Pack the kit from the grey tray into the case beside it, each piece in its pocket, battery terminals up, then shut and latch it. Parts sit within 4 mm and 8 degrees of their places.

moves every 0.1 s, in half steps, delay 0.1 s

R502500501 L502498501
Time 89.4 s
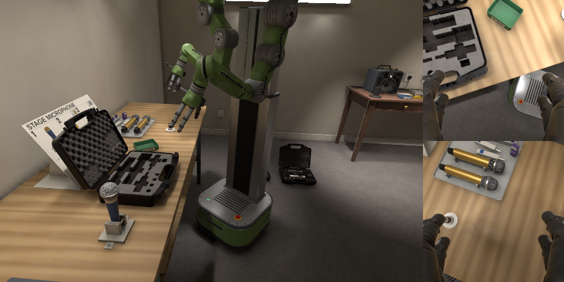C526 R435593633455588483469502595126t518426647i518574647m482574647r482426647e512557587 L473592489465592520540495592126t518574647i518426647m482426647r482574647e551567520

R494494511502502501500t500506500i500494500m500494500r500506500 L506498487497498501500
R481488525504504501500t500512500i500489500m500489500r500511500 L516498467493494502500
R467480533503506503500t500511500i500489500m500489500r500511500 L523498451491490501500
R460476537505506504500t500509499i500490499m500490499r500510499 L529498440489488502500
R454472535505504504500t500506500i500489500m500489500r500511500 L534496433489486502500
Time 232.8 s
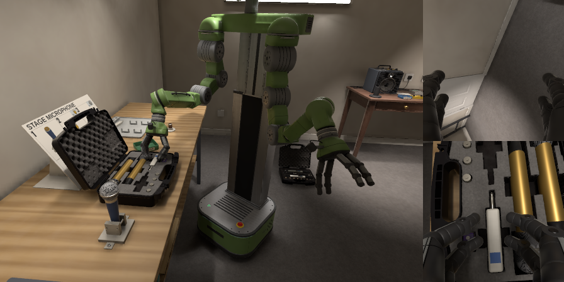C526 R441627474492587451401499514034t518475647i518525647m482524647r482476646e487584568 L598605393513570429470571564126t518574647i518426647m482426647r482574647e579610496

R448450556500502500500t500502500i500498500m500498500r500502500
R431458575t500504499i500495499m500495499r500506499
R422466583t500500501i500500501m500501500r500499500e478502514 Le500498500
R420472589503502499500t500499500e476504513
R419476590e473496512
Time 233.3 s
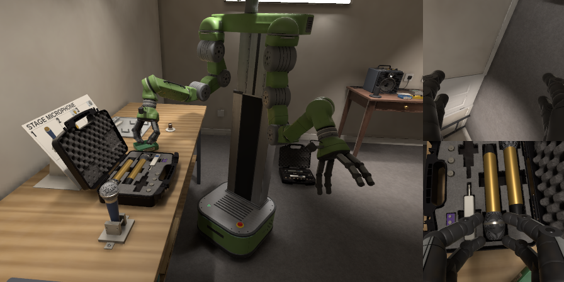C526 R425616491492587451401499515025t518479647i518521646m482520646r482480646e483582573 L598604393513570429470571564126t518574647i518426647m482426647r482574647e579609496

R421478591502502501500i500501500m500501501e472490513
R423480592500504500500e468490514
R423482594
R424488596502502501500
R426490597502502501500
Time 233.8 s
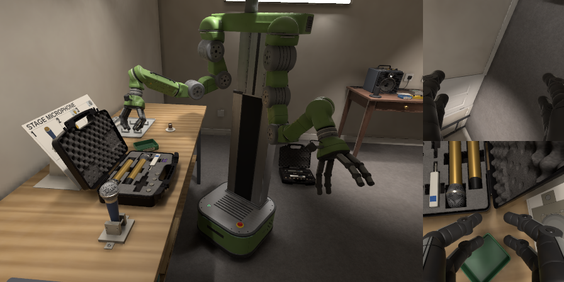C526 R404611515491587451401500517028t518478646i518522647m482522647r482478646e475579577 L598605393513570429470571564126t518574647i518426647m482426647r482574647e579609496

R428492596
R429494598502504501500
R431498599
R433502599502504501500
R434508602
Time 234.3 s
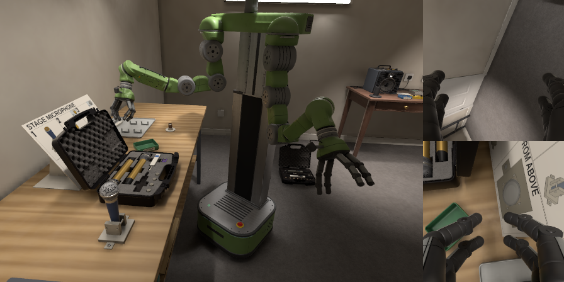C526 R385609541491587452402500519028t518478646i518522647m482522647r482478646e463575583 L598604393513570429470571564126t518574647i518426647m482426647r482574647e579609496

R438512603502502501500
R438514603502504501500
R441518602502504501500
R445522603502504501500
R447528602
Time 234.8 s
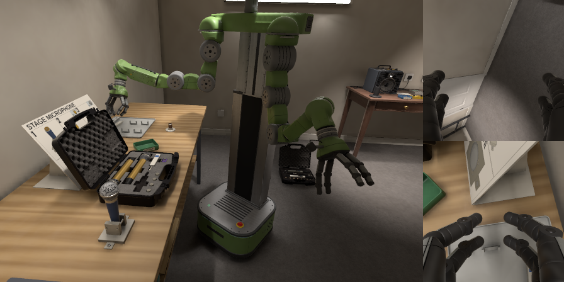C526 R368614568491588453402501521028t518478646i518522647m482522647r482478646e448570593 L598604393513570429470571564126t518574647i518426647m482426647r482574647e579609496

R452532602
R457536597504504501500
R463536587
R474534561
R486530533501502503500
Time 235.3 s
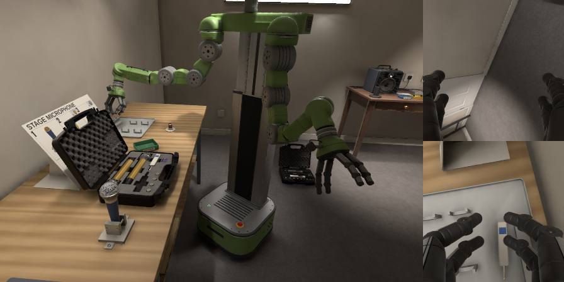C526 R356623594490588454403501522028t518478646i518522647m482522647r482478646e436566604 L598604393513570429470571564126t518574647i518426647m482426647r482574647e579609496

R495518513
hold
hold
hold
hold
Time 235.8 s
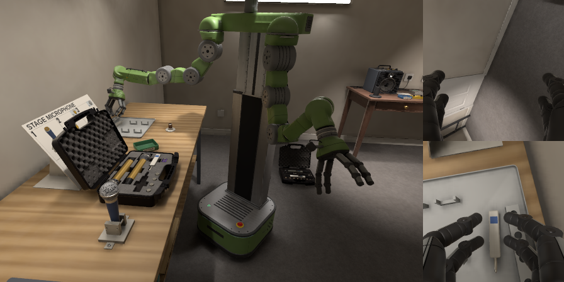C526 R355626596489588454403500523028t518478646i518522647m482522647r482478646e436567605 L598604393513570429470571564126t518574647i518426647m482426647r482574647e579609496

hold
R503498499
R503498497
hold
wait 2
R504510499
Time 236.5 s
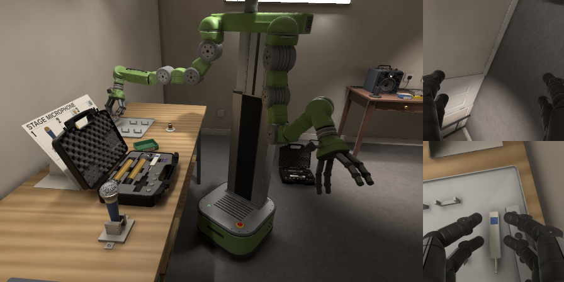C526 R355626596489588454403500523028t518478646i518522647m482522647r482478646e436567605 L598604393513570429470571564126t518574647i518426647m482426647r482574647e579609496

R504524499
R505534498500498500500
R504538499
R504540499
R502536501
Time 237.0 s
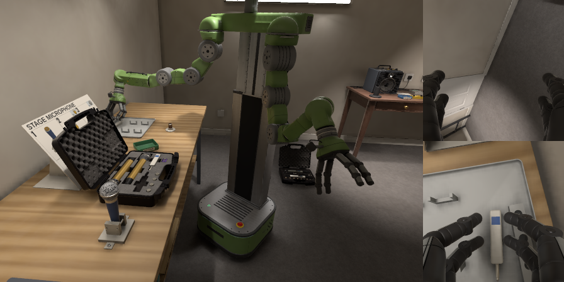C526 R356634596490588454402501522028t518478646i518522647m482522647r482478646e436571605 L598604393513570429470571564126t518574647i518426647m482426647r482574647e579609496

R502528501
R502522501
R504512499
hold
R502498501
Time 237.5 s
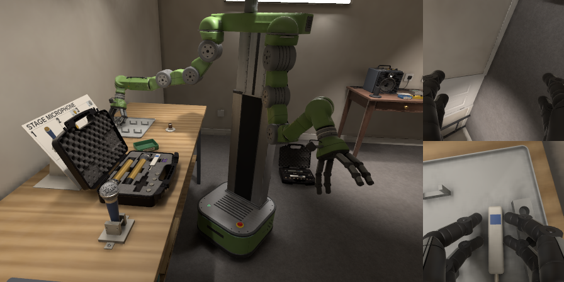C526 R356641596490588454403500522028t518478646i518522647m482522647r482478646e436572605 L598604393513570429470571564126t518574647i518426647m482426647r482574647e579609496

Rt500502501i500497500m500496500r500502501
Rt500504501i500495500m500494500r500504501
Rt500505500i500495500m500494500r500504500
Rt500506500i500494500m500495500r500506500
Rt500503499i500497499m500496499r500504499
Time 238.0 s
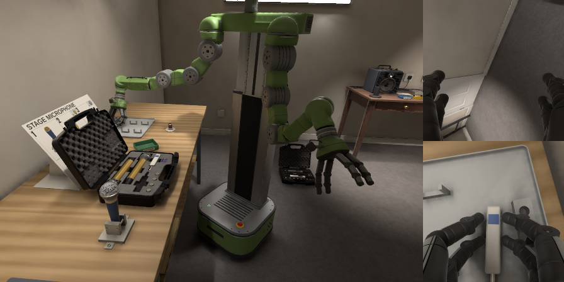C526 R355641596490588454403500522019t518482647i518517647m482517647r482481647e435572605 L598604393513570429470571564126t518574647i518426647m482426647r482574647e579609496

Rt500505498i500492497m500490496r500510497
Rt500509496i500487494m500484493r500516493
Rt500509496i500487494m500482492r500518492
Ri500490495m500482492r500518492
Ri500496498m500483492r500517493
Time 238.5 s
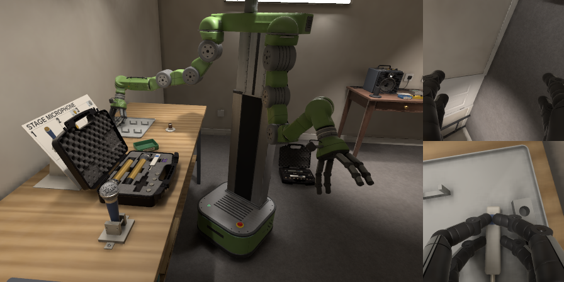C526 R355641596490588454403500522000t518492643i518505642m482516646r482483646e436572605 L598604393513570429470571564126t518574647i518426647m482426647r482574647e579609496

Rt500496501i500505502m500492497r500508497
R502494501t500494503i500509504m500496499r500504499e503506499
R502476501t500494502i500508503
R503452499t500501499i500499499m500489496r500511496
R509422493t500508496i500488495m500482492r500518493
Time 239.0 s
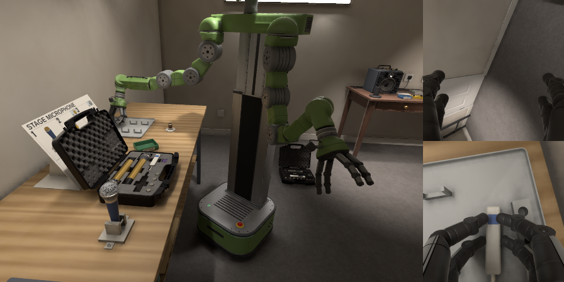C526 R355636596489588454403500523009t518487645i518511644m482516647r482482646e436572605 L598604393513569429470571564126t518574647i518426647m482426647r482574647e579609496

R520412479t500509496i500487494m500480491r500520492
R543434451499498497500i500491496
R566466421t500501500i500498499m500485494r500515494
R579490407499498496500t500494502i500508503m500495498r500505498e570532452
R581496403500496494500t500494503i500509504m500496499r500504499e569534454
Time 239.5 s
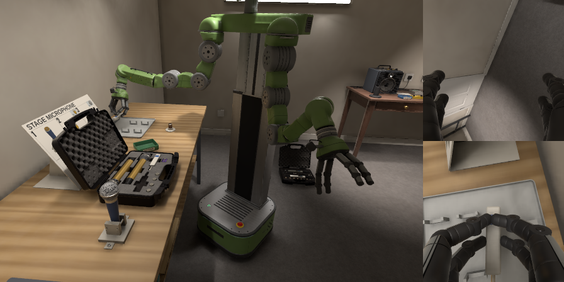C526 R368622581490589455402500522000t518490643i518506642m482516646r482483646e449574596 L598604393513570429470571564126t518574647i518426647m482426647r482574647e579609496

R579498403t500497501i500505502m500493497r500507497
R575500401498496495500t500505498i500493497m500485494r500515494
R573500401498496495500t500509496i500487494m500480492r500520492
R572500398498496493500m500480492
R570500397498498493500i500494497
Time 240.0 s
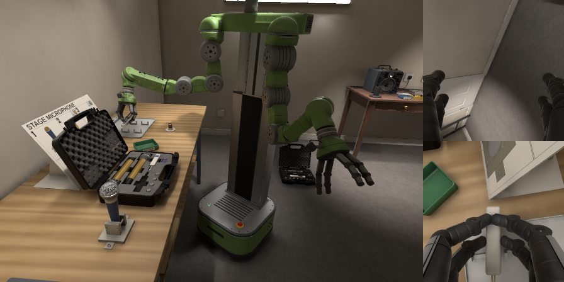C526 R387622555494589455402504520000t518492643i518504641m482515646r482483646e467579586 L598604393513570429470571564126t518574647i518426647m482426647r482574647e579609496

R570500397498498495500t500498502i500503502m500490497r500510497
R567498394498496495500t500494503i500509504m500496499r500504499
R564498395498496495500t500494502
R562500395498498495500t500501499i500500499m500489495r500511496e523508476
R561500394498498493500t500508496i500489495m500482492r500518493e517508476
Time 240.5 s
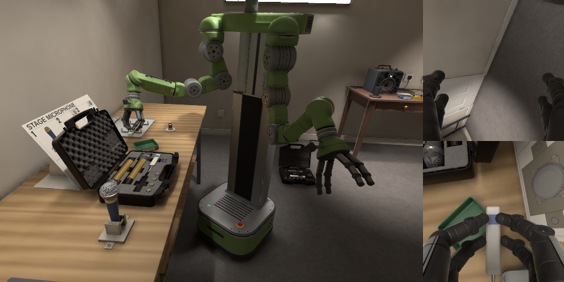C526 R404622527498589454402508518008t518487645i518511645m482516646r482482646e477580580 L598604393513570429470571564126t518574647i518426647m482426647r482574647e579609496

R559500392t500509496i500487494m500480491r500520492e509504474
R556498390498496495500i500491496m500481492e502500469 Le501498498
R552498389498496495500t500501500i500498499m500485494r500515494
R550498388499498496500t500494503i500508504m500495499r500505499
R548498388499498496500i500509504m500496499r500504499
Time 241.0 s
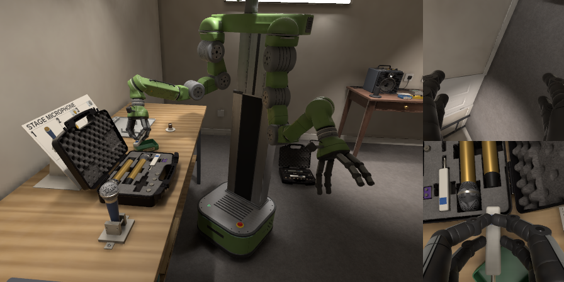C526 R419622497504589455402512516000t518490644i518506643m482516646r482483646e477580571 L598604393513570429470571564126t518574647i518426647m482426647r482574647e579610496

R545498389498498495500t500497501i500504502m500493498r500507498
R540498387498498495500t500505497i500493496m500485494r500515494
R537498384498498495500t500509496i500487494m500480492r500520492
R535498383497498497500
R530498383499498497500i500494497r500519492
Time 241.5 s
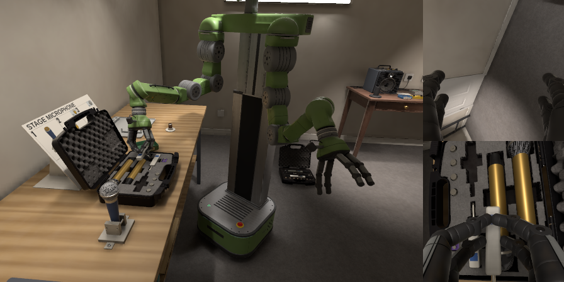C526 R430622466509589455402516514000t518492643i518504642m482515646r482483646e473576554 L598605393513570429470571564126t518574647i518426647m482426647r482574647e579610496

R527496382499498497500t500498501i500503501m500490496r500510496
R522496383498498495500t500493503i500509504m500496499r500504499
R516500389498498495500t500494502i500508503
R511504402t500501500i500499500m500489496r500511496
R506516434498498499500t500508497i500489495m500482492r500518493
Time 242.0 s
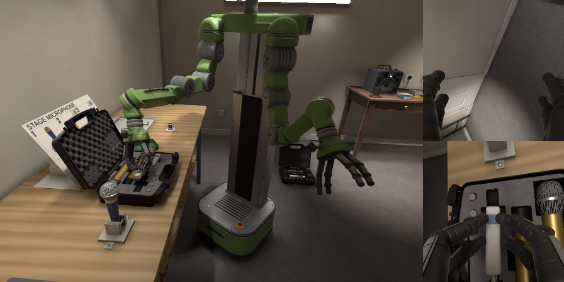C526 R435622436514589456403521511008t518487645i518511645m482516647r482482646e466564531 L598605392513570429470571564126t518574647i518426647m482426647r482574647e579610496

R503524467t500509496i500487494m500480491r500520492
R501518490i500492496
Rt500501499i500499499m500486494r500515494
Rt500493503i500509504m500496499r500504499
hold
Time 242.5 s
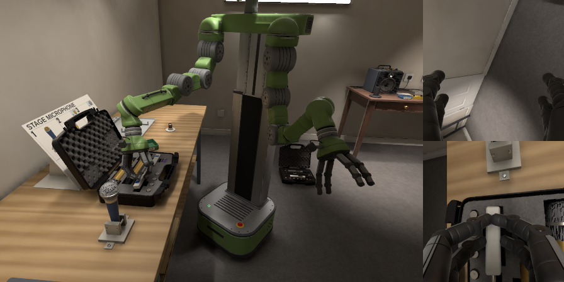C526 R436626431514588455403521511000t518490644i518506642m482516646r482483646e465563527 L598604393513570429470571564126t518574647i518426647m482426647r482574647e579610496

Rt500497501i500504502m500493498r500507498
Rt500506497i500493496m500485494r500515494
R498498506t500510495i500487493m500480491r500520491
Rt500508497i500489495r500519492
R498498506t500504499i500494498
